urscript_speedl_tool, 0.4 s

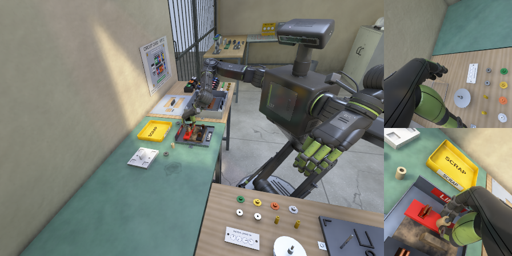R -68 629 895, 0 100 -1, -96 0 28, 12, tips 15 33 124, 24 61 125, 6 59 125, -10 40 64, -21 39 58. L 296 365 342, 0 100 0, 93 0 36, 96, tips 15 12 123, 21 -106 124, 4 -106 125, -13 -107 122, -28 -104 102. Base. Camera 1537, -5 58 81, 100 8 0

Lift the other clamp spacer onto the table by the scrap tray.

speedl(in_tool([0.001, 0.000, -0.121, 0.00, -0.01, -0.06]), a=5) # right
rq_move(255) # right
set_thumb([0.000, 0.000, 0.000]) # right
set_index([0.000, 0.000, 0.000]) # right
set_middle([0.000, 0.000, 0.000]) # right
set_ring([0.000, 0.000, -0.008]) # right
set_little([0.001, 0.003, -0.006]) # right
speedl(in_tool([0.000, 0.000, 0.000, 0.00, 0.00, 0.00]), a=5) # left
rq_move(0) # left
set_thumb([0.000, 0.000, 0.000]) # left
set_index([0.000, 0.000, 0.000]) # left
set_middle([0.000, 0.000, 0.000]) # left
set_ring([0.000, 0.000, 0.000]) # left
set_little([0.000, 0.000, 0.000]) # left
set_base([0.000, 0.000, 0.000])
